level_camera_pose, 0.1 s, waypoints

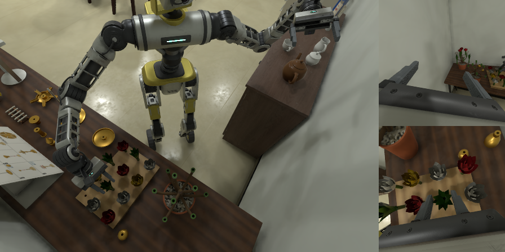R -271 796 159, 42 87 -27, -55 1 -84, 44. L 447 359 552, -16 10 -98, -91 36 18, 110. Base. Camera 918, 7 87 49, 100 -8 0
R432699290542587473445501416044 L612590388484510402409536518110 B500500500

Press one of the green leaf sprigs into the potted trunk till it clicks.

R432699290543586473446500416026
